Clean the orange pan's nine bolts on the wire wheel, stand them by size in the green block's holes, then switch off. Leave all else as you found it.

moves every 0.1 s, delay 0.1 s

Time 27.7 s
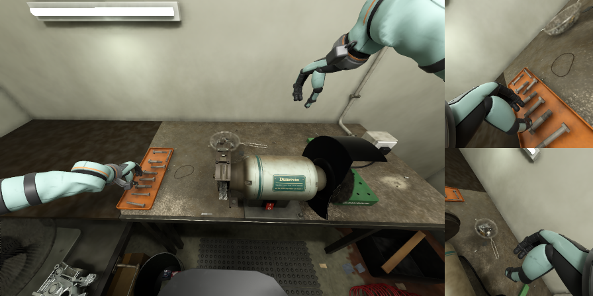C543 R555543341500600500475500597028t512519604i518559605m504559606e617532279 L419620333501600510502510401024t513479604i517442605m503442605e370554256 E502540

hold
hold
hold
hold
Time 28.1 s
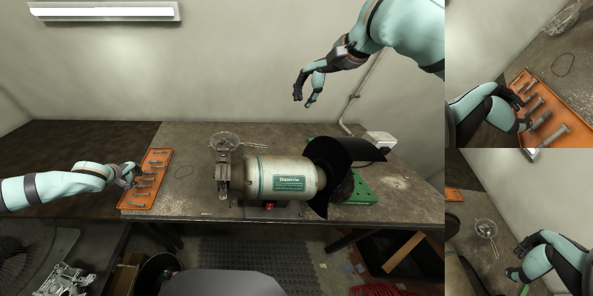C543 R555543341500600500475500597028t512519604i518559605m504559606e617532279 L419620333501600510502510401024t513479604i517442605m503442605e370554256 E502540

hold
hold
hold
hold
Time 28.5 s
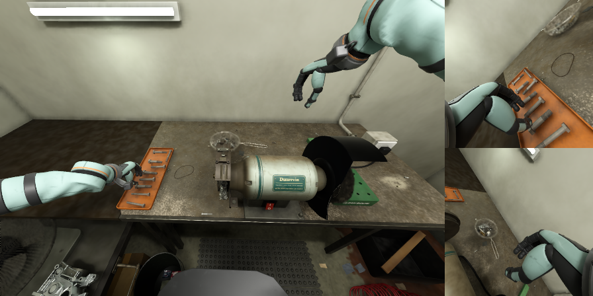C543 R555543341500600500475500597028t512519604i518559605m504559606e617532279 L419620333501600510502510401024t513479604i517442605m503442605e370554256 E502540

hold
hold
hold
hold
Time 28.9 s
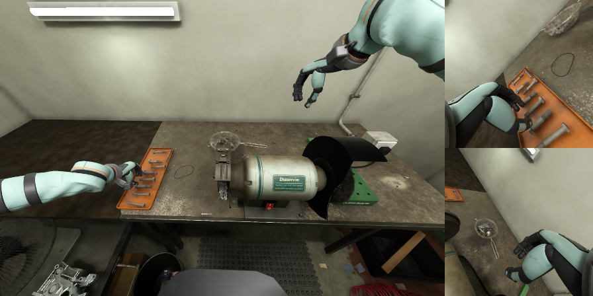C543 R555543341500600500475500597028t512519604i518559605m504559606e617532279 L419620333501600510502510401024t513479604i517442605m503442605e370554256 E502540

hold
hold
hold
hold
